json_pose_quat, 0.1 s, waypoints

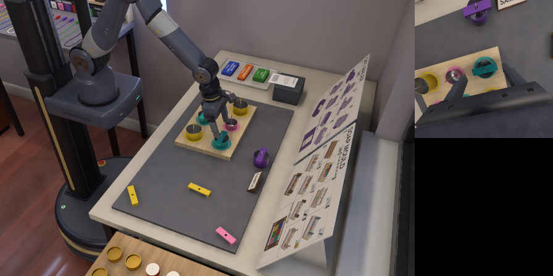R 572 3 114, 26 1 -97, 1 -100 -1, 82. Base. Camera 915 -949 971, -29 69 -67, 92 38 0
{"arm": {"position": [0.572, 0.003, 0.114], "rotation": [0.004, -0.991, -0.006, -0.132], "gripper": 0.082}, "base": [0.000, 0.000, 0.000]}

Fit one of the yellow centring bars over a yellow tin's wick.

{"arm": {"position": [0.573, -0.003, 0.126], "rotation": [0.004, -0.991, 0.000, -0.133], "gripper": 0.092}, "base": [0.000, -0.001, 0.000]}
